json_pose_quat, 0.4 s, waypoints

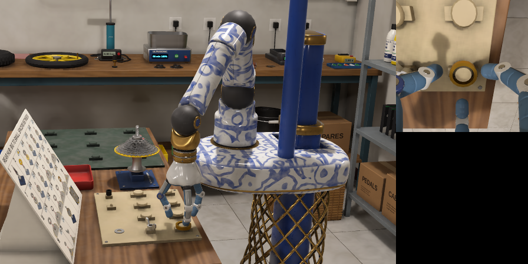R 317 418 45, 0 1 -100, -87 49 1, 54, tips 0 -35 146, 31 17 147, -30 18 147. Base. Camera 624 1814 689, -23 -93 -28, -97 22 4
{"arm": {"position": [0.317, 0.418, 0.045], "rotation": [0.000, 0.503, -0.865, -0.003], "gripper": 0.054, "thumb": [0.000, -0.035, 0.146], "index": [0.031, 0.017, 0.147], "middle": [-0.030, 0.018, 0.147]}, "base": [0.000, 0.000, 0.000]}

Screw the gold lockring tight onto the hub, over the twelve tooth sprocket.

{"arm": {"position": [0.315, 0.419, 0.022], "rotation": [0.000, 0.502, -0.865, -0.003], "index": [0.031, 0.018, 0.147], "middle": [-0.029, 0.017, 0.147]}}
